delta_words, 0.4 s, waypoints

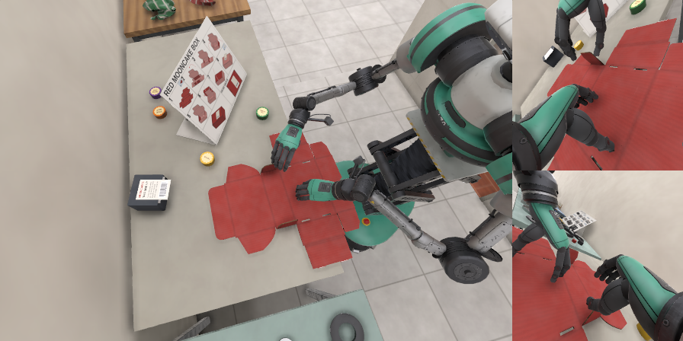R 83 763 365, -22 83 -51, -33 -56 -76, 43, tips 15 19 124, 21 76 125, 4 77 125, -12 77 122, -28 79 109. L 187 828 272, -1 100 0, 94 0 -34, 93, tips 15 8 124, 21 -100 126, 4 -100 125, -12 -100 122, -27 -97 106. Base. Camera 1639, -3 91 41, 100 3 0

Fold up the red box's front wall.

R right 103 down 17 away 18 ccw 6 open 1t500498500i501500500m500500500r500500500l500500500 L left 15 near 9 cw 16 close 1t500499500i500500500m500500500r500500500l499497499 B500500500
